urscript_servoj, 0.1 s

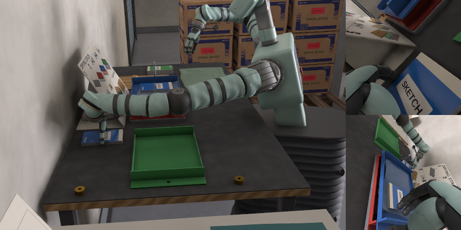R joints 94 98 -58 120 144 -66 -15, 465 -209 1018, 16 6 -99, 25 96 10, 27, tips 12 20 104, 18 59 105, 4 60 105. L joints 79 58 -45 36 139 -98 -48, 663 385 828, 1 0 -100, -38 93 0, 81, tips 13 13 101, 18 -95 100, 3 -95 101. Torso joints 138. Base. Camera 44 1509 1444, 27 -88 -39, -96 -28 -3
servoj([1.6477, 1.7075, -1.0045, 2.0968, 2.5164, -1.1555, -0.2618]) # right
rq_move(169) # right
set_thumb([0.012, 0.020, 0.104]) # right
set_index([0.018, 0.059, 0.105]) # right
set_middle([0.004, 0.060, 0.105]) # right
servoj([1.3739, 1.0041, -0.7807, 0.6313, 2.4254, -1.7124, -0.8299]) # left
rq_move(0) # left
set_thumb([0.013, 0.013, 0.101]) # left
set_index([0.018, -0.095, 0.100]) # left
set_middle([0.003, -0.095, 0.101]) # left
set_torso([0.138])
set_base([0.000, 0.000, 0.0000])

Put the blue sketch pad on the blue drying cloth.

rq_move(168) # right
set_thumb([0.012, 0.020, 0.105]) # right
servoj([1.3731, 1.0071, -0.7799, 0.6369, 2.4263, -1.7130, -0.8261]) # left
set_thumb([0.014, -0.006, 0.104]) # left
set_index([0.017, -0.082, 0.104]) # left
set_middle([0.003, -0.088, 0.103]) # left
set_base([0.000, 0.000, -0.0001])
